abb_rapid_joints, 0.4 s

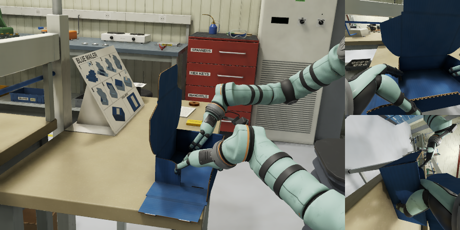R joints 37 45 -37 102 76 -57 -39, 529 -139 822, 51 -2 -86, 6 100 2, 4, tips 10 33 103, 18 50 103, 3 50 104. L joints 29 42 -33 115 51 -62 95, 489 89 858, 4 -70 -71, -99 -13 7, 81, tips 12 11 103, 20 -87 105, 1 -95 104. Torso joints 231. Base. Camera 427 947 1255, 15 -94 -29, -98 -17 4
T_ROB_R: MoveAbsJ [37.3,45.4,-36.8,102.1,76.1,-57.0,-38.8], vmax, fine, tool0;
T_ROB_R: g_MoveTo 4.5;
T_ROB_R: Set_thumb [10.3,32.9,102.6];
T_ROB_R: Set_index [17.7,50.2,102.9];
T_ROB_R: Set_middle [3.3,49.7,104.3];
T_ROB_L: MoveAbsJ [28.7,41.7,-33.1,115.4,51.0,-61.9,95.0], vmax, fine, tool0;
T_ROB_L: g_MoveTo 80.6;
T_ROB_L: Set_thumb [12.1,10.6,103.2];
T_ROB_L: Set_index [19.6,-86.6,105.2];
T_ROB_L: Set_middle [0.9,-94.6,103.6];
Set_torso [231.0];
Set_base [0.0,0.0,0.0];

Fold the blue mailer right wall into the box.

T_ROB_R: MoveAbsJ [36.3,44.2,-37.4,100.2,74.0,-55.2,-41.4], vmax, fine, tool0;
T_ROB_R: g_MoveTo 0.0;
T_ROB_R: Set_thumb [13.7,42.0,99.8];
T_ROB_R: Set_index [16.8,50.1,103.2];
T_ROB_R: Set_middle [4.0,46.5,103.5];
T_ROB_L: MoveAbsJ [29.3,41.6,-33.2,114.9,51.6,-61.8,94.9], vmax, fine, tool0;
T_ROB_L: Set_thumb [12.4,9.7,103.8];
T_ROB_L: Set_index [17.8,-89.4,103.7];
T_ROB_L: Set_middle [3.4,-89.9,104.3];
Set_torso [229.7];
Set_base [-0.1,0.0,0.0];
